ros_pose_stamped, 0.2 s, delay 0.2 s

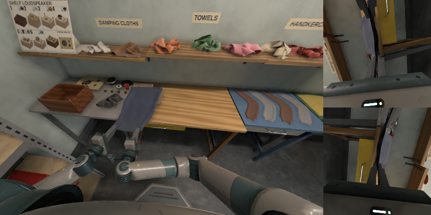R 467 198 824, 95 7 -31, 31 2 95, 6. L 475 349 825, 95 -7 -31, -31 2 -95, 6. Base. Camera 131 11 1433, 67 6 -74, 10 -100 0
right_pose: {position: {x: 0.4675, y: 0.1984, z: 0.8236}, orientation: {x: 0.552, y: 0.592, z: 0.430, w: 0.400}}
right_gripper: {position: 0.0062}
left_pose: {position: {x: 0.4746, y: 0.3492, z: 0.8252}, orientation: {x: -0.551, y: 0.592, z: -0.432, w: 0.401}}
left_gripper: {position: 0.0063}
base: {forward: 0.0000, left: 0.0000, turn_left: 0.000}

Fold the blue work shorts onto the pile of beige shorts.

right_pose: {position: {x: 0.4749, y: 0.1989, z: 0.8380}, orientation: {x: 0.558, y: 0.599, z: 0.420, w: 0.391}}
right_gripper: {position: 0.0075}
left_pose: {position: {x: 0.4821, y: 0.3496, z: 0.8391}, orientation: {x: -0.557, y: 0.599, z: -0.421, w: 0.392}}
left_gripper: {position: 0.0075}
